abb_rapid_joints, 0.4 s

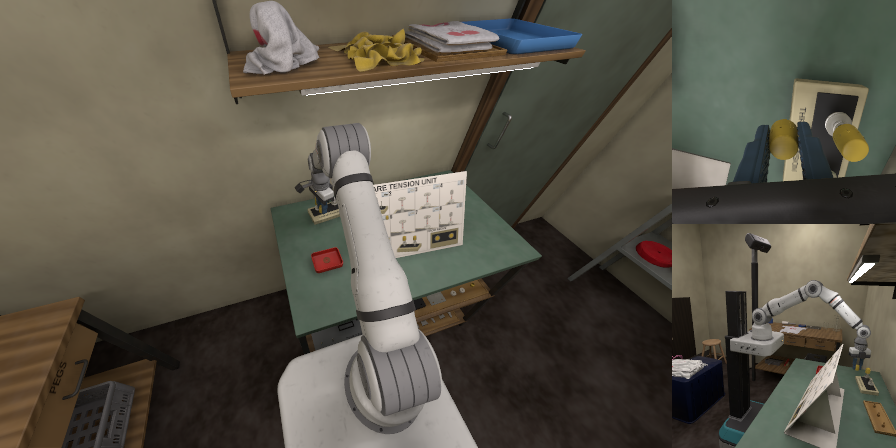R joints 4 56 76 0 48 -111, 709 -42 97, 0 0 -100, 96 29 0, 24. Torso joints 579. Base. Head -18 48. Camera -1 126 809, 64 -21 -74, -31 -95 0
MoveAbsJ [3.7,55.8,76.5,0.1,47.9,-110.8], vmax, fine, tool0;
g_MoveTo 23.9;
Set_torso [578.9];
Set_base [0.0,0.0,0.0];
Set_head [-17.9,47.9];

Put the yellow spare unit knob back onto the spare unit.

MoveAbsJ [6.3,59.7,66.2,0.0,54.2,-131.0], vmax, fine, tool0;
g_MoveTo 0.4;
Set_base [0.1,0.0,0.0];
